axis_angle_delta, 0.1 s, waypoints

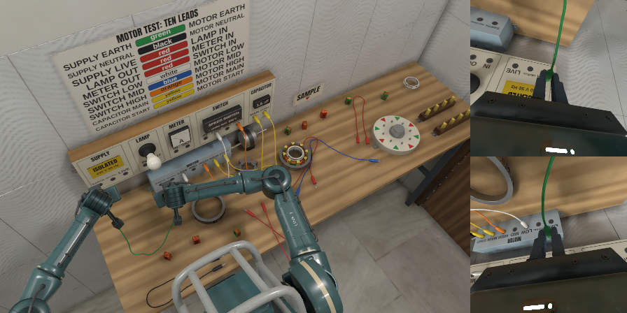R 586 -17 149, 58 0 -82, 0 100 -1, 12. L 615 182 248, 59 1 -81, -1 100 1, 12. Base. Camera -76 72 1288, 50 -27 -83, -48 -88 -1

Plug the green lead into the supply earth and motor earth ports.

right position: 4.7 0.1 -7.2; rotation: -0.29 -0.95 0.11 0.1; gripper: 0.0
left position: 3.6 0.0 -4.9; rotation: 0.15 -0.76 -0.64 0.2; gripper: 0.0
base: 0.0 0.0 0.0
